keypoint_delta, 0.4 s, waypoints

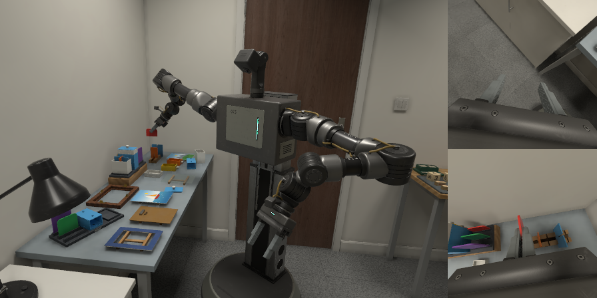R -471 421 1866, -68 73 4, 7 1 100, 3. L 121 512 733, -49 82 -29, -51 0 86, 67. Base. Camera 1397, 1 28 96, 100 -3 0

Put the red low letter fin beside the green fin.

R500420450500500504500500496 L500500499501501500501501500 B500500500
